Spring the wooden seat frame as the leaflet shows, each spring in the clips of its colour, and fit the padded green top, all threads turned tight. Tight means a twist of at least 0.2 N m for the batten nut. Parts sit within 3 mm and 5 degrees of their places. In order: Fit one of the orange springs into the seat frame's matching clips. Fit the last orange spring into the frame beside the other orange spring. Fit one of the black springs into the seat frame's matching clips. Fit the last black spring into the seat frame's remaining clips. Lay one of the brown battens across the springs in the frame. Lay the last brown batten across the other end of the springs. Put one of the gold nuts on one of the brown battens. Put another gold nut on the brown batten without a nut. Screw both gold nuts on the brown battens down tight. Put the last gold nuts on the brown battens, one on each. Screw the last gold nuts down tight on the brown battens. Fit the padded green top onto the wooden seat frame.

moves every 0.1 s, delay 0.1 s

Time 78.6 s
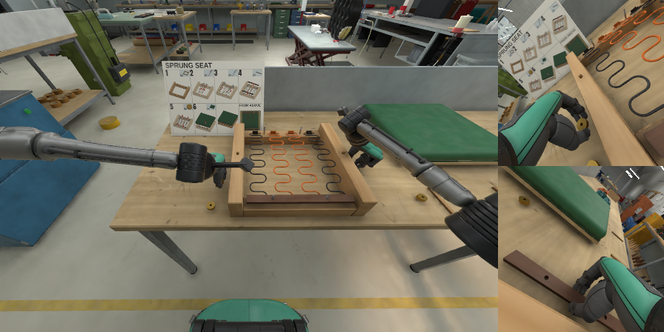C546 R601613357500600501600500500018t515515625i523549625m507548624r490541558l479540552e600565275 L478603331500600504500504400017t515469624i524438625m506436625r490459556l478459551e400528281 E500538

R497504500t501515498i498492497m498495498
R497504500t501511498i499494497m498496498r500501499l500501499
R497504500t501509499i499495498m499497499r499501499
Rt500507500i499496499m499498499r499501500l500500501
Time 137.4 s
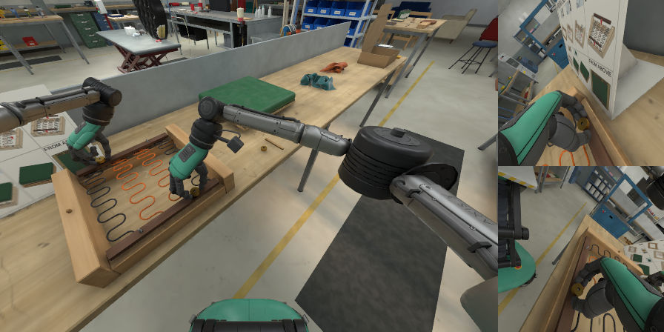C546 R463597316497600497423496436022t515529624i524566625m506566625r490540566l479539559e553549296 L378596348497600497579504562022t515471624i524435625m507434626r490460566l478461559e399534281 E500538

R500500500500501500500t500499500i500501500m500496500 L500500500500502500500t500501500i500504500
R500500500500503500500m500495500 L500500500500503500500i500504500
R500500500500506500500t500506498i499495499m500498499r500500499 L500500500500506500500t500496499i499501500m499504499
R501500499500514500500t501512497i499493499m500496498r500500497l500500497 L501500500500513500500t501487496i499504498m499507497r500499498l501499499e490493490
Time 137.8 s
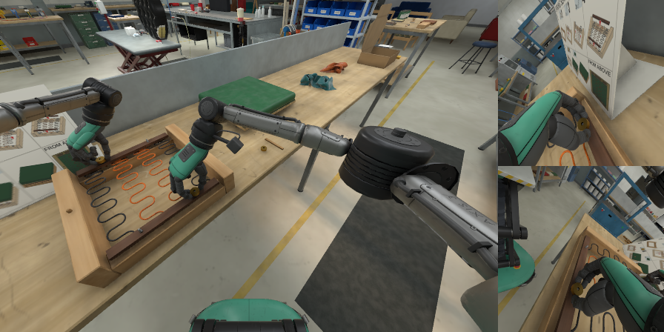C546 R462597316497600498422497438021t515528625i524567625m506563626r490540566l479539559e553549296 L378596348497600497580504560020t515471625i524438626m507434626r490460566l478461559e399534280 E500538

R501500499500523500500t501510498m500498498l501500497 L502499499500523500500t501483496i498506498m499509497r500500497l501499497
R501500499500535500500t502511497m500497498r500500497e533492499 L501499499500534499500t501485496i499507498
R501500499500544500500t503513497i499493498m500495498r500500497l501501497 L501499499500542499500t500486496i499508498r500500497l501500498
R501499498500545500500t504515495i499492497m500494498 L501499499501543499500t500485495i499508497m500509496r500500497l500500498
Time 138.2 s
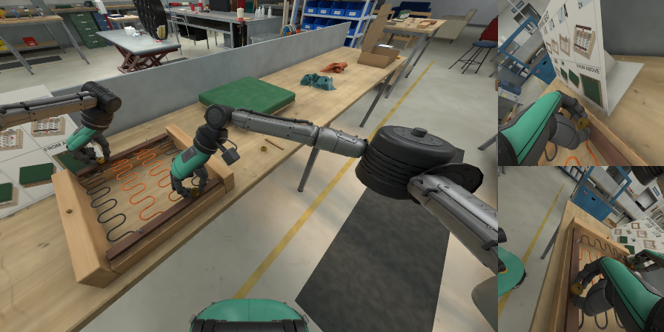C546 R463597316497600499403497474017t514532624i524565626m506561624r490540563l479539557e566546296 L378596348496600498597504523017t516468624i524438625m506436626r490460563l479460557e388530270 E500538

R501500498500543500500t504516495i499490497r500500497l500500498 L501499499501541499500t500483494i499509497m500510496l500500498e475497464
R501500498501542500500t505518494i498489497m500493497r500500497l500500498e509487500 L501500499500540499500t500481493i498510496m500511495r500500497l500500498
R500500498501542500500l500500498 L501499499500541499500i498509497l500499498
R500500498501543500500r500501497l500501498 L501499499500541499500t500481493r500499497l500499498
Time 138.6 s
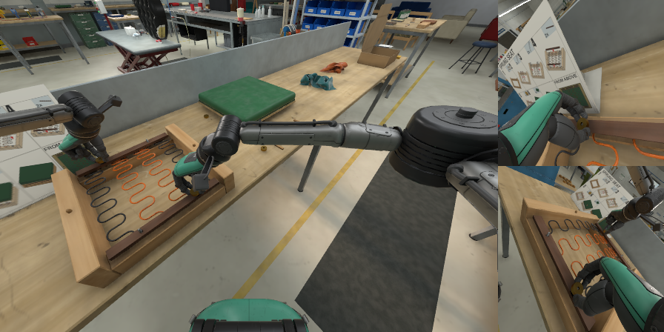C547 R463597316497600501407497536015t513532624i524565625m506561624r490540559l479540553e571541296 L378596348496600500593504463016t516468624i524439625m506436625r490460560l479460554e379530255 E500538

R499499499501546500500 L500499499500544499500l500499498
R499500499501550500500 L500499499501548499500
R499499499501550500500r499501499l500501499e462504503 L500499499501548499500r500499498l500499498
R499499500501547499500 L500500499500545499500
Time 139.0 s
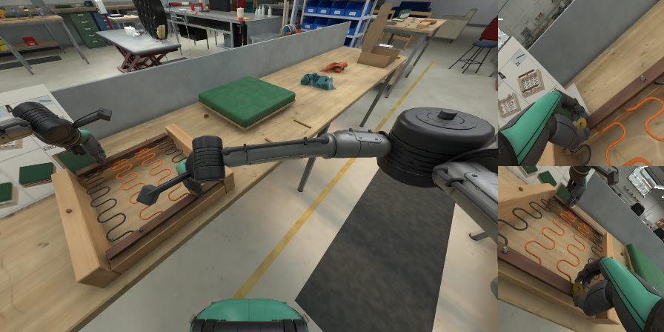C546 R463597316498600503442497582015t513532624i523564625m506561624r490541557l479541552e564542297 L378596348498600502558503419016t515468624i523438625m506436625r490459558l478459552e375533244 E500538

R498499500501544499500 L500500499500542499500
R498499500501541499500t506519494r500502499e458506496 L500499500500539499500t500481494r499498499
R499499501500535499500 L499499500501533499500
R499499501500520499500 L500499501501519500500
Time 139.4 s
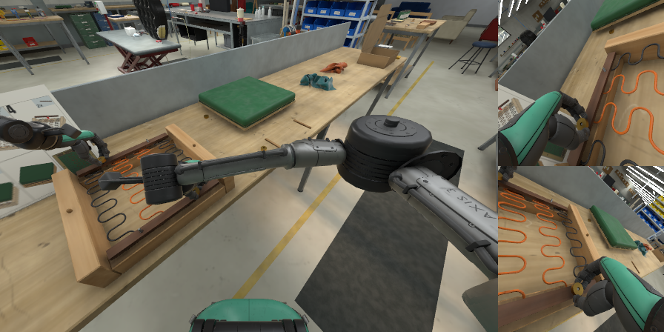C546 R463597316500600504503496600016t513532624i523564625m506561624r490542556l478541551e548545297 L378596347500600502500502400016t515468624i523439625m506436625r490458556l478458551e373534238 E500538

L500499501
Rt508520493m499494498 L500499501500501500500t499479493
hold
hold
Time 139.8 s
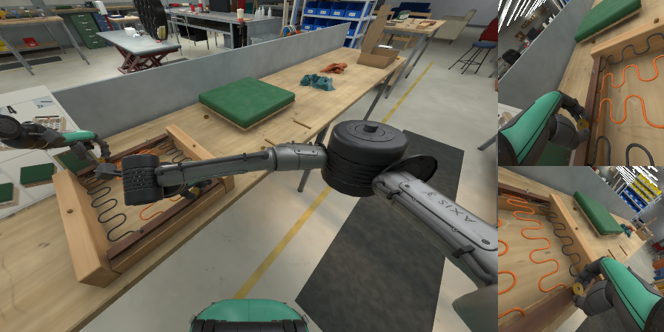C546 R463597316500600503520497598016t513531624i523564625m506560624r490543556l478541551e543546296 L378596347500600503484503401016t515469624i523439625m506437625r489457556l478458551e374534239 E500538

Rt505513496i499493498m500497499 L500499501500499500500t500486496i500505499m500506498
R499499502500497500500t501503499i500498499m500499499 L500499501500496500500t500497499i500501499m500502499
R499499502500487500500t500499500i500501500m500501500 L500499501500488501500t500501500i500499500m500499500
R500499501500477500500t500499500m500502500 L500499500499479501500t500501500i499498500m500499500
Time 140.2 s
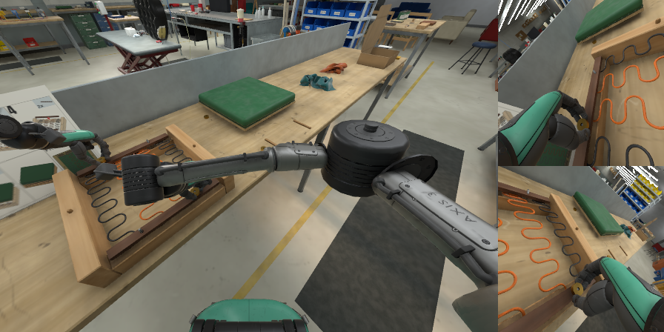C546 R463597316500600503519497598017t514530624i523564625m505560624r490543556l478541551e543546296 L378596348501600503486503401017t515470624i524439625m506437625r489457556l478458551e374534239 E500538

R500499501500468499500t500499500i500502500m500503500e529492504 L501500500499469501500t500501500i500497500m500498500
R501500501500462499500t500499500i500503500m500503500 L501500500500463501500t501502500i500497500m500498500
R501500501500456500500t499498500i500503500m501504500e540492501 L501500501501458501500t501503500i500496500m500497500
R501500500499451500500t499499499 L500500501500452501500i500498500m500497499e506493525
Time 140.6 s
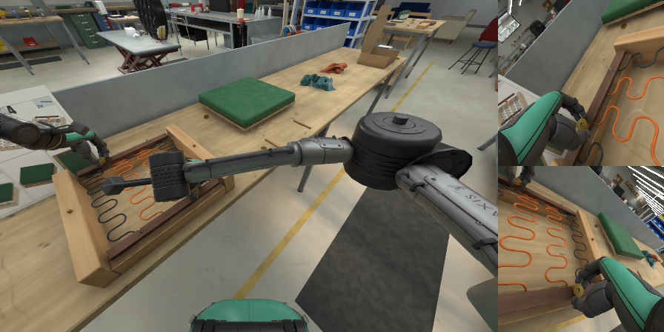C546 R463597316500600504476497597023t514527624i523566625m505563624r490543556l478541551e554544297 L378596348499600502526503404023t515472625i523436625m506434625r489457556l478458551e374534239 E500538

R501499501499449500500t500499500r500499501l500500501 L500499501500451501500t500502500i500499500m500499500r500501501l500500501
R501500501499451501500t501499500m500502500r500498504l500500503e527491497 L500498502500454501500i500499500r500502504l500502504
R501500501500455501500m500502501r500499503l500499503 L500500501500456501500i500498501l500501503e516491538
R500499502500458501500r500498506l501498505 L500500500499458501500r500501507l501501504
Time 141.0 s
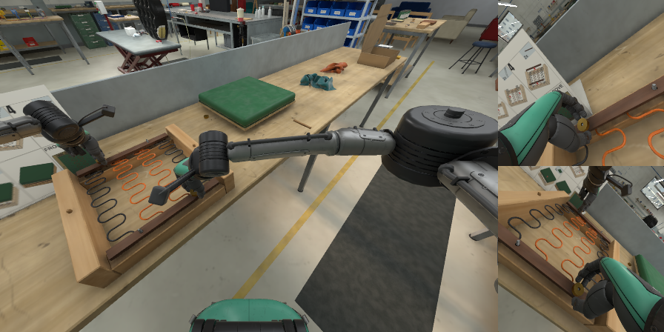C546 R463597316498600502419498558027t513526624i523568626m506567624r490542557l478541552e568540296 L378596348497600502581504441027t515475625i523434625m506432625r490458557l478459552e377531250 E500538

R499498502500459501500t501500500r500499504l500499503 L500500500499460501500
R499498502499458501500r500500504l500500503 L500501500499460500500l501502504
R499499501499456500500r500500502l500500502 L500500500499458500500r500500502l501501504e526500536
R499500500499454500500r500500502 L500500500499457501500r500500502l501501503
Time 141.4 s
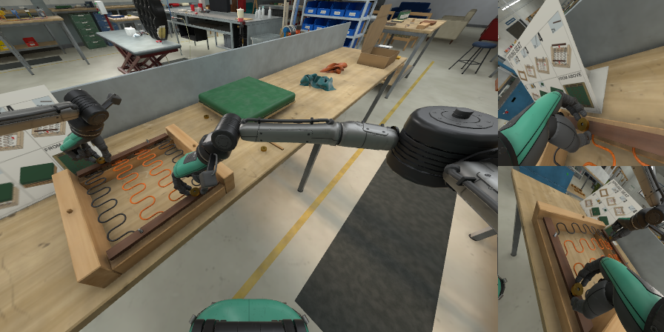C546 R463597317497600501400497501028t515526624i523568626m506568625r490541563l478540557e569542296 L378596348496600500600504497028t515475625i523432626m506432625r490459564l478460556e385530265 E500538

R499500500500456501500r500500502 L500500500500458501500t500499500l500500502
R499499499500461501500r500500502l501500501 L500500500500463500500l500500501
R500499499500475501500 L500500500500477500500
R500499499500490500500r500499501
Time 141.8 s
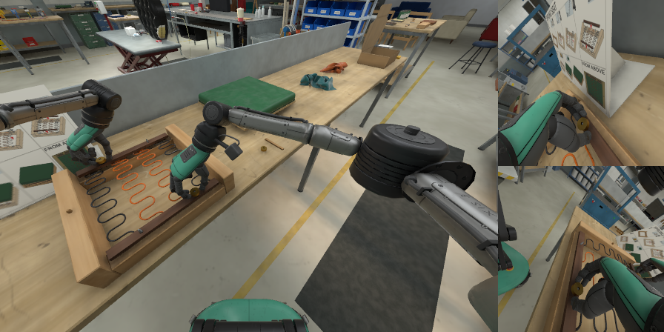C546 R462597316497600498421496439028t515526624i523568626m506568625r490541565l479540559e554549296 L378596348497600498582504558027t515475625i523432626m506432625r490459566l478461560e398533280 E500538

Rl500499501 L500499499
L500499499500500500500
hold
Rt500502500i501497500m500498500 Lt500497500i500503500m500502500
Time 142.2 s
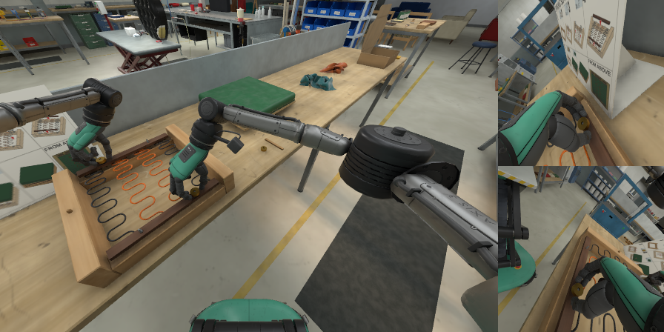C546 R463597316497600498423496436028t515526624i523568626m506568625r490540566l479539560e553549296 L378596348497600498580504560027t515474625i523432626m506432625r490459566l478461560e399534281 E500538

R500500501t500504500i501495500m500495500 Lt500495500i500506500m500505500
Rt500504500i500495500m500495500 Lt500495500
Rt500504500i500499500m500495500 L500500500500501500500t500495500i500506500m500502500
R500499500500501500500t500504501m500495500 L500500500t500498499i500503499m500502499
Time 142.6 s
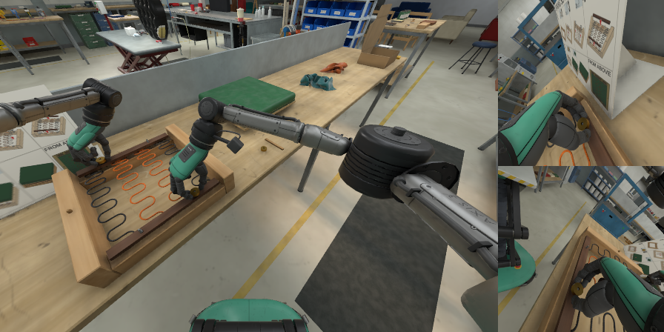C546 R463597316497600498423496436021t515529624i524565626m506564626r490540566l479539560e553549296 L378596348497600498580504560020t515471625i523437626m506435626r490459566l479461560e399534280 E500538

R500500500500503500500t500502499i499496499m500498499e504496501 L500500500500503500500t500490497i499506498m500505498r500500499l500500499
R501500500500506500500t501509497i499492498m500496498r500501498l500501498 L500500500500505500500t501482494i499509497m500509497r500500497l501500497
R501500500500513500500t501514495i499490497m500494496r500500497l501500497 L501499500500513500500t501484495i499508497m500507497e491493493
R501500500500522500500t502514496m500494497r500500497l501501497 L501499499500521500500r500500497l501499497
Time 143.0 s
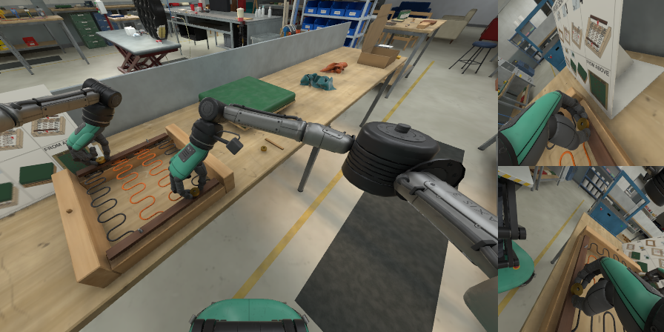C546 R463597316497600498419497441018t515530624i524564626m506562625r490540565l478539559e556547296 L378596348497600498583504555017t516469624i524438626m506436625r490459564l479461558e397532278 E500538

R501500500501533500500t502515495i498490497m500493497r500500497l501501497 L501499499500531500500t501486496m500507497r500500497l501499497
R501500500501542500500t503513496i498491498m499494498r500500497 L501499499500539499500i499507498
R502499499500545500500r500500497l500500498e528477499 L501499499500542499500r500500497l500500498
R501500499500543500500t503515495i498490497r500500497l500500498 L501499499500540499500t500485495i499508498m500508497r500499497l500500498
